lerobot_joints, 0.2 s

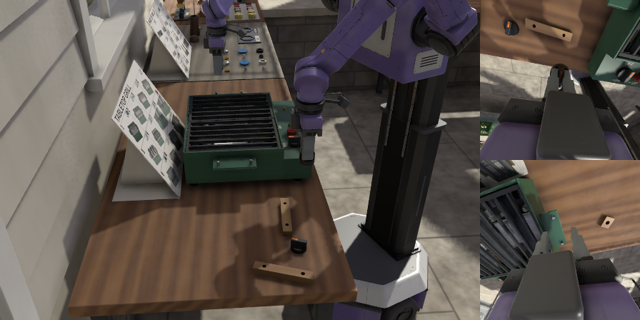R joints 144 52 19 107 -45 -72 77, 479 -350 197, 0 0 -100, -48 -88 0, 42. L joints 141 15 11 105 -17 -47 12, 495 240 176, 0 0 -100, -38 -92 0, 11. Torso joints 809. Base. Camera 1094 1099 814, -36 -76 -53, -90 44 -2
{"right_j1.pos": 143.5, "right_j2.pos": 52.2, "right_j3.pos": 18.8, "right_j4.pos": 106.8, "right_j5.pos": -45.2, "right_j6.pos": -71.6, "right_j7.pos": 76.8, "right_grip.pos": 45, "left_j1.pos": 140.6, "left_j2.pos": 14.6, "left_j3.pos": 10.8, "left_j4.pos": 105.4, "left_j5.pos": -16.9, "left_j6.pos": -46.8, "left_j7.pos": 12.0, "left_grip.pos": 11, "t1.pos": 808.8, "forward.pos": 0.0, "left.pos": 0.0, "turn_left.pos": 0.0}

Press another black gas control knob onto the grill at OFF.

{"right_j1.pos": 143.4, "right_j2.pos": 52.4, "right_j3.pos": 18.8, "right_j4.pos": 106.5, "right_j5.pos": -45.2, "right_j6.pos": -71.6, "right_j7.pos": 76.5, "right_grip.pos": 45, "left_j1.pos": 140.6, "left_j2.pos": 14.3, "left_j3.pos": 10.9, "left_j4.pos": 105.3, "left_j5.pos": -16.8, "left_j6.pos": -46.9, "left_j7.pos": 12.2, "left_grip.pos": 0, "t1.pos": 808.8, "forward.pos": 1.1, "left.pos": 0.0, "turn_left.pos": -1.4}
